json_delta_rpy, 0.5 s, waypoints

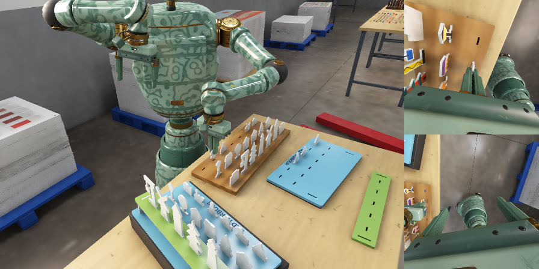R 438 -105 312, 2 -16 -99, -28 -95 15, 110. L 496 142 63, 0 0 -100, -62 -79 0, 3. Base. Camera 1323 88 627, -86 1 -52, 3 100 -3

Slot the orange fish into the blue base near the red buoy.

{"right": {"position": {"x": -0.1, "y": 0.0, "z": 0.1}}, "left": {"position": {"x": 22.8, "y": 48.3, "z": 85.3}, "rotation": {"roll": 0.0, "pitch": 0.0, "yaw": -2.2}, "grip": 0.00}, "base": {"forward": -0.2, "left": 0.1, "turn_left": 0.0}}
